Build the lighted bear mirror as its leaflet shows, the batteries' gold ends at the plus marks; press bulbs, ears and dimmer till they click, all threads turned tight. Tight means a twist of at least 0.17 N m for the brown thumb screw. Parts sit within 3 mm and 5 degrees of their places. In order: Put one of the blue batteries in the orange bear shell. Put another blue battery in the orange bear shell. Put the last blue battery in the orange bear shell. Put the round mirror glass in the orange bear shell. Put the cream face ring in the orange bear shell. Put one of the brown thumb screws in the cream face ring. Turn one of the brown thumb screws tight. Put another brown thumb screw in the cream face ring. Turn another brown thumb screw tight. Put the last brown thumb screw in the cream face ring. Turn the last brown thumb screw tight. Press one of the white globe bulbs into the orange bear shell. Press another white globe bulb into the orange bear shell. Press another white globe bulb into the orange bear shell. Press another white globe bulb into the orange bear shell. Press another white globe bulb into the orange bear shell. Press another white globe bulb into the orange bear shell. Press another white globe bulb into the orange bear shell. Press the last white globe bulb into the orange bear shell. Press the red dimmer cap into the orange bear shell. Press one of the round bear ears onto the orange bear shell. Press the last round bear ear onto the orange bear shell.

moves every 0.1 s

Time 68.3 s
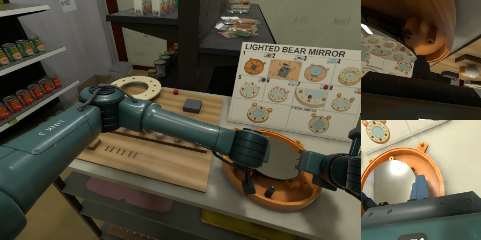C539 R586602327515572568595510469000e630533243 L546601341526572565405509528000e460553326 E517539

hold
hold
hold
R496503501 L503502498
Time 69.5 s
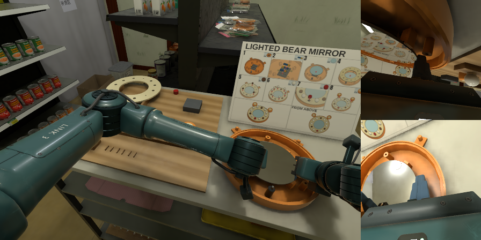C539 R586608327514571569595511469000e630536244 L546605341525572565404508528000e461556325 E517539

R496501500 L504501498
L504500498
hold
hold
R504500496 L497499499500500500500
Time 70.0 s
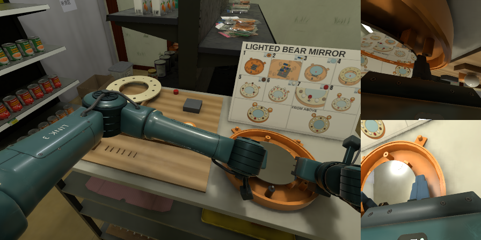C539 R586608327514571569595511470000e630537244 L546605340525572565404508528000e461557325 E517539

R510497493500500500500 L491496500500499500500
R510484494e506501482 L492486501
R505472495499500500500e505495482 L496477501
R504467482494500502500e505484476 L499474501
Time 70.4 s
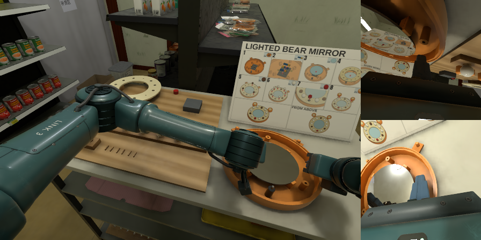C539 R589599323514572568595511469000e632536237 L544598340525572565404508528000e458554326 E517539

R505467466487500503530 L500477500
R507470454480500504500 L500485500
R507474448475500505500
R506474446473500506500
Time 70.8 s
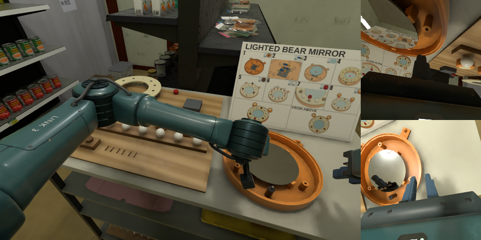C539 R592587304509589544594507466026e634530223 L544594341525572565404508528000e458551327 E517539

R506474445473500507500
R507474444473500506500
R507475444474499506500
R506484453480499504500
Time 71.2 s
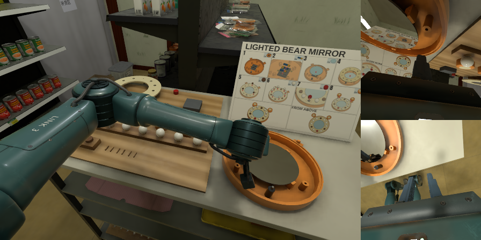C539 R596576281501600509594502465030e634530213 L544594341525572565404508528000e458551327 E517539

R506496465487500502500
R504501480492501501500
hold
hold
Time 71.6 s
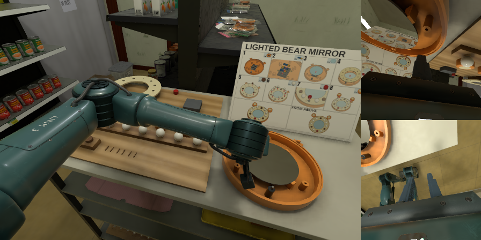C539 R597576274500600500594500465030e634532209 L544594341525572565404508528000e458551327 E517539

hold
B500500499
B500501492
B500502480
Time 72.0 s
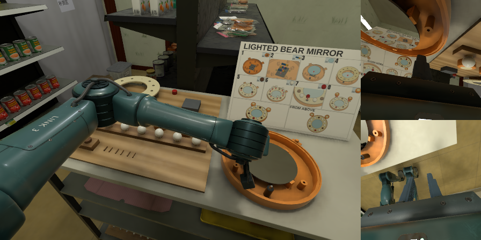C539 R597576274500600500594500465030e634532210 L544594341525572565404508528000e458551326 E517539

B500504465
B500506452
B499507441
B499508433
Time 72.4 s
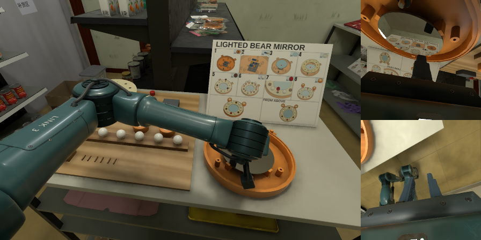C539 R597576274500600500594500465030e635532213 L544594341525572565404508528000e456551325 E517539

B500508428
B500508427
B500508428
B499507434
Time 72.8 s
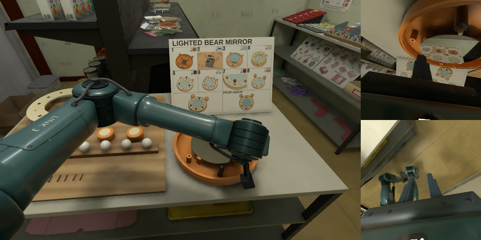C539 R597576274500600500594500465030e635532213 L544594341525572565404508528000e456551326 E517539

B500506442
B500506452
B500504465
B499502478
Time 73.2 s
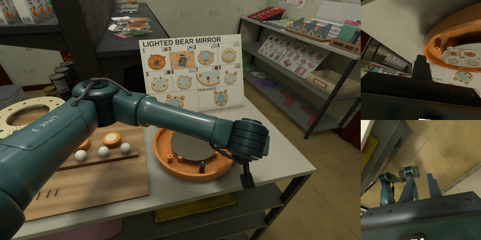C539 R597576274500600500594500465030e634532210 L544594341525572565404508528000e458551326 E517539

hold
hold
hold
hold
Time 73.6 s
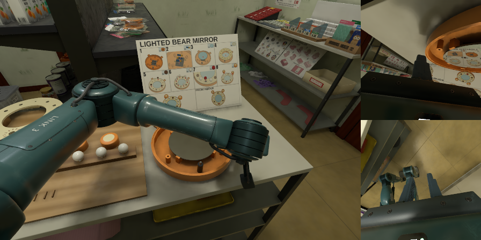C539 R597576274500600500594500465030e634532209 L544594341525572565404508528000e458551326 E517539

hold
L483497502498502501540
L464494504496505501540
L448494506495508502540
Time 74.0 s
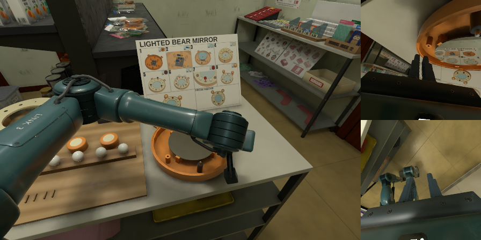C539 R597576274500600500594500465030e634532209 L534592342527574561406508532012e449550327 E517539

L440498506494509503540
L436500506494510503540e424491485
L434500506493510503540e423489476
L434500507493511504539e426490468
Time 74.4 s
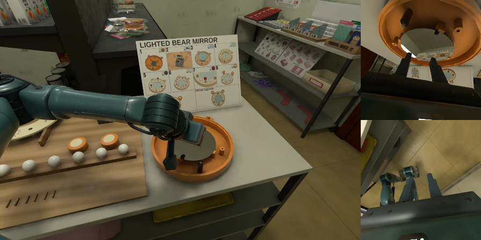C539 R597577274500600500594500465030e634532209 L506592344532581550411507545048e417547321 E517539

L435500507493511505500e435490463
L434500507493512505500e441491457
L435499507493512505500e448491455
L434500507494512506500
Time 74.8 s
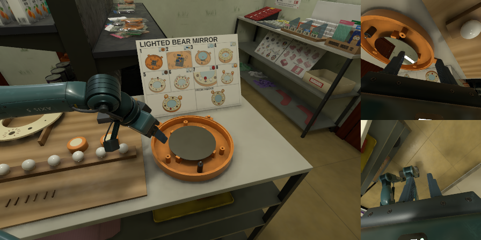C539 R597576274500600500594500465030e634532209 L478592347533587535420506560074e391542303 E517539

L434500507494512507500
L433500507494513507500
L433500507495513507500
L433500507495513508500
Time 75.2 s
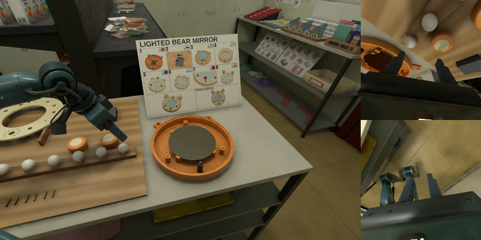C539 R597576274500600500594500465030e634532209 L449592350530593522432504573074e379541287 E517539

L433500507495513508500
L433500508495513508500
L432500508496513509500
L432500508497513509500
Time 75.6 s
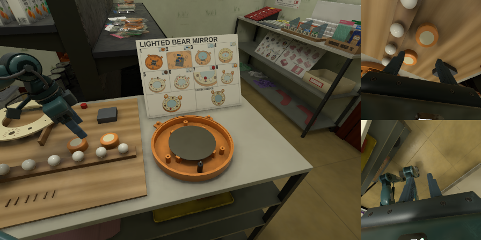C539 R597576274500600500594500465030e634532209 L420591353522597511447503585074e376541279 E517539

L432500508497512509500
L432500508497511509500
L432499509497512509500
L433499509498512508500
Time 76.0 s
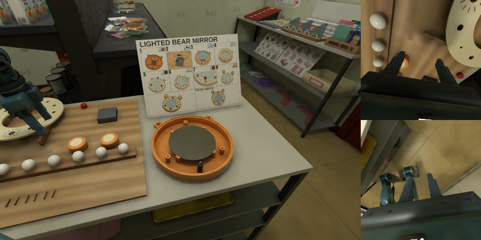C539 R597576274500600500594500465030e634532209 L390591356513599503462502593074e376541279 E517539

L433499509498511508500
L432500509499510509500
L436502509499509508500
Re499500500 L451509507499507506500e508498516
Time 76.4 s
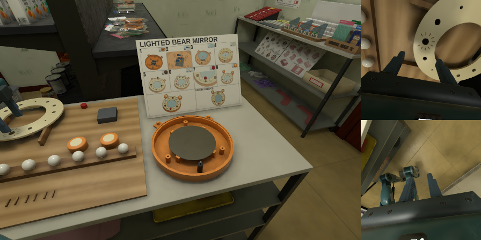C539 R597576274500600500594500465030e634532209 L363592359504600500475501597074e378541285 E517539

L468514505500504505500
L484509504501502503500
hold
hold
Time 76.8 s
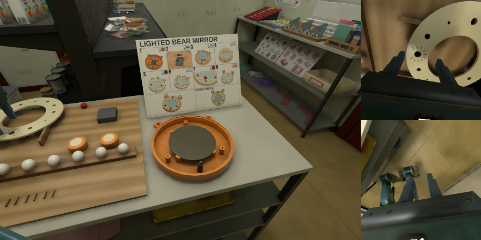C539 R597576274500600500594500465030e634532209 L357595360501600500478500598074e380541288 E517539

L500499501500500501500
L500500500
hold
L500500500
L500501500
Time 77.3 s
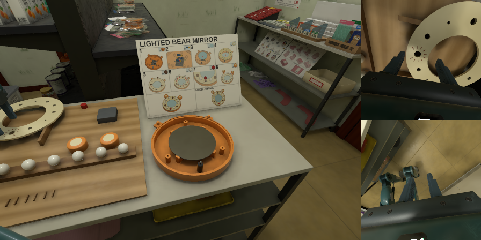C539 R597576274500600500594500465030e634532209 L357595360500600500478500597074e380541288 E517539

L502508497500499500500
L504515494
L503517494
L502515497
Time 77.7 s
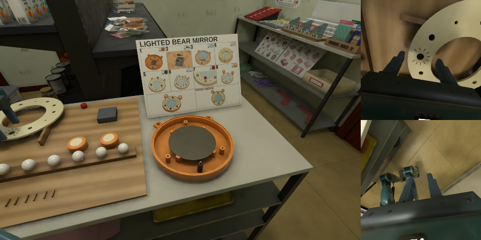C539 R597576274500600500594500465030e634532209 L358600358500600500477500597074e379541286 E517539

L501509499
hold
hold
L499500500500499500460
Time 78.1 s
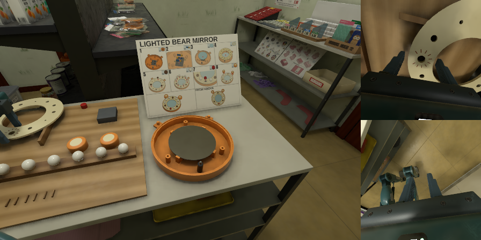C539 R597576274500600500594500465030e634532209 L358602358500600500477500597074e379542285 E517539

L499500500500499500460
L500500500500500500460
L501500500500500500460
L500500500500500500490
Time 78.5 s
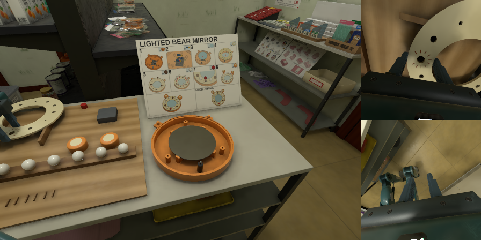C539 R597576274500600500594500465030e634532209 L358602358500600500476500597060e379542285 E517539

L500500500500500500490
L500500500500500500490
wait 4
L500492500
L503484500
L519480498
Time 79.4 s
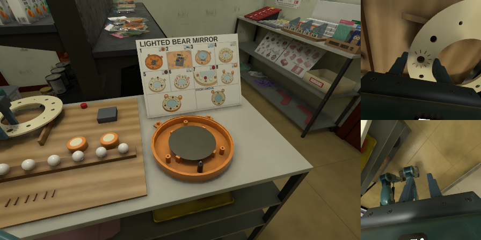C539 R597576274500600500594500465030e634532209 L360598357500600500476500597060e379541285 E517539

L536481494
L548487491
L553494490
L555498490
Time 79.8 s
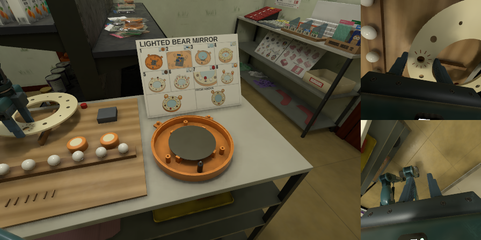C539 R597576274500600500594500465030e634532209 L380594354499600500476500597060e376541279 E517539

L556498490500501499500
L557498489
L557498489
L556499489
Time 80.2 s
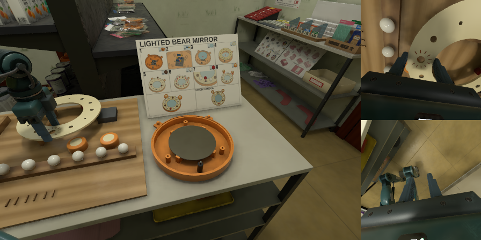C539 R597576274500600500594500465030e634532209 L404593349499600500477500597060e376541279 E517539

L556499489
L556498489500501499500
L555498490
Re500501500 L556498490e512497523
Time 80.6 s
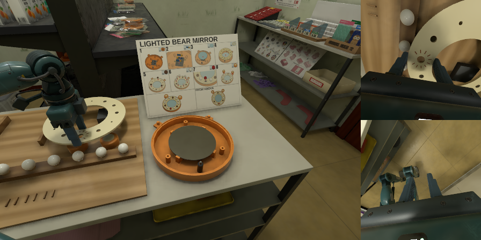C539 R597576274500600500594500465030e634532209 L428593345500600499477501597060e379541286 E517539

L555498490
L555498490
L555499489
L555498489
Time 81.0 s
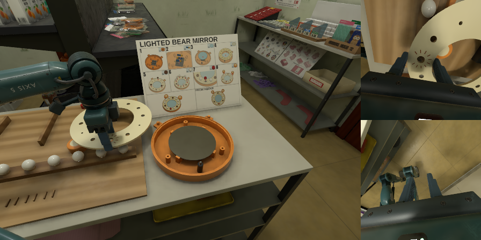C539 R597576274500600500594500465030e634532209 L452592340500600499477501597060e387541299 E517539

L554498490
L555498490e533497533
L555498490501501500500e538496530
L554498490e540497529
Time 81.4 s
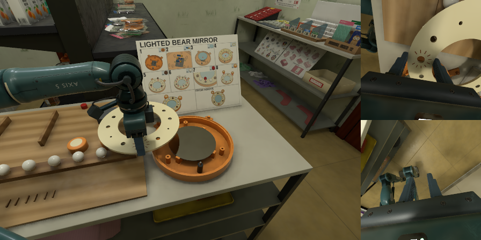C539 R597576274500600500594500465030e634532209 L476592336500600500478500597060e402540313 E517539

L555499489500501500500e543499527
L555498490e546497524
L554498490
L555498490
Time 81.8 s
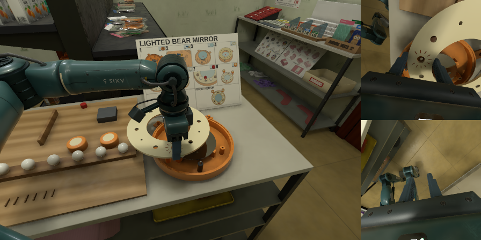C539 R597575274500600500594500465030e634532209 L500591331500600499478501598060e422539323 E517539

L552501491
L541508493501501499500
L528513495
L514510497
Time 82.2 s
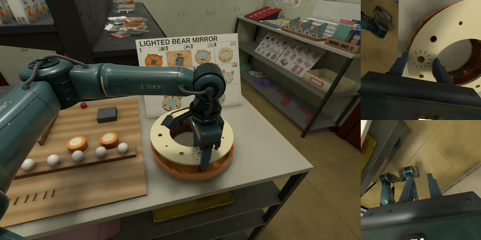C539 R597575274500600500594500465030e634532209 L515595328500600498479502598060e439540327 E517539

hold
hold
L499499501
L500499501502500501500
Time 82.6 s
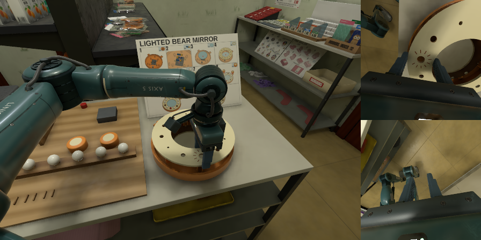C539 R597575274500600500594500465030e634532209 L516595328501600499479501598060e440541327 E517539

hold
L499501499
L498504497502501500500
L498507497
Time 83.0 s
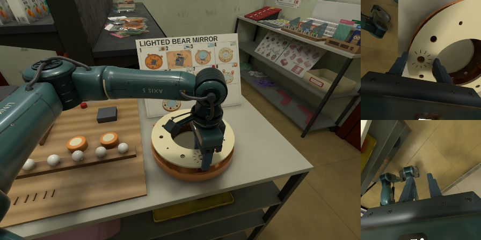C539 R597575274500600500594500465030e634532209 L515596328500600501480499598060e440541327 E517539

L499509499
L499509500501500501500
L500507500
L500505500
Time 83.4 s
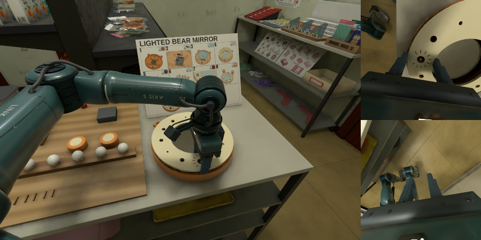C539 R597575274500600500594500465030e634532209 L515600328499600501480499598060e440543327 E517539

hold
hold
hold
L500501500
L500502501
